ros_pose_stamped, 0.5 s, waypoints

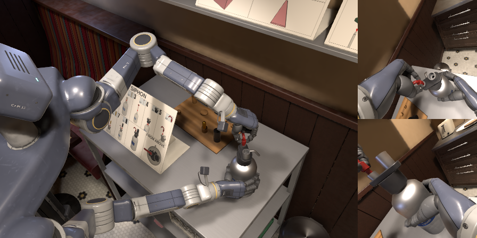R 551 203 973, 51 81 -30, 85 -53 1, 90, tips 16 -10 123, 22 95 125, 5 95 126, -11 95 122, -27 90 109. L 548 227 1131, -1 0 -100, -100 0 1, 4, tips 16 -32 124, 16 -57 125, 6 -45 63, -10 -43 56, -22 -42 51. Base. Camera 401 -404 1902, -7 70 -71, 99 -2 -11
right_pose: {position: {x: 0.5505, y: 0.2030, z: 0.9730}, orientation: {x: -0.703, y: -0.396, z: -0.519, w: 0.283}}
right_gripper: {position: 0.0898}
right_thumb: {thumb_x: 0.0160, thumb_y: -0.0102, thumb_z: 0.1233}
right_index: {index_x: 0.0220, index_y: 0.0947, index_z: 0.1252}
right_middle: {middle_x: 0.0049, middle_y: 0.0946, middle_z: 0.1261}
right_ring: {ring_x: -0.0113, ring_y: 0.0951, ring_z: 0.1225}
right_little: {little_x: -0.0266, little_y: 0.0905, little_z: 0.1087}
left_pose: {position: {x: 0.5484, y: 0.2273, z: 1.1313}, orientation: {x: 0.708, y: -0.706, z: -0.006, w: 0.003}}
left_gripper: {position: 0.0039}
left_thumb: {thumb_x: 0.0156, thumb_y: -0.0322, thumb_z: 0.1241}
left_index: {index_x: 0.0159, index_y: -0.0575, index_z: 0.1253}
left_middle: {middle_x: 0.0063, middle_y: -0.0449, middle_z: 0.0627}
left_ring: {ring_x: -0.0101, ring_y: -0.0431, ring_z: 0.0558}
left_little: {little_x: -0.0219, little_y: -0.0417, little_z: 0.0512}
base: {forward: 0.0000, left: 0.0000, turn_left: 0.000}

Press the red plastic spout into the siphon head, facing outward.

right_pose: {position: {x: 0.5489, y: 0.2039, z: 0.9646}, orientation: {x: -0.705, y: -0.397, z: -0.513, w: 0.287}}
right_gripper: {position: 0.0750}
right_thumb: {thumb_x: 0.0106, thumb_y: 0.0339, thumb_z: 0.1253}
right_index: {index_x: 0.0213, index_y: 0.0707, index_z: 0.1252}
right_middle: {middle_x: 0.0045, middle_y: 0.0741, middle_z: 0.1244}
right_ring: {ring_x: -0.0111, ring_y: 0.0872, ring_z: 0.1231}
right_little: {little_x: -0.0258, little_y: 0.0881, little_z: 0.1099}
left_pose: {position: {x: 0.5491, y: 0.2277, z: 1.1257}, orientation: {x: 0.709, y: -0.706, z: -0.004, w: -0.005}}
left_gripper: {position: 0.0000}
left_thumb: {thumb_x: 0.0168, thumb_y: -0.0502, thumb_z: 0.1181}
left_index: {index_x: 0.0188, index_y: -0.0406, index_z: 0.1184}
left_middle: {middle_x: 0.0062, middle_y: -0.0448, middle_z: 0.0634}
left_ring: {ring_x: -0.0102, ring_y: -0.0434, ring_z: 0.0556}
left_little: {little_x: -0.0214, little_y: -0.0409, little_z: 0.0516}
base: {forward: 0.0001, left: 0.0000, turn_left: 0.000}
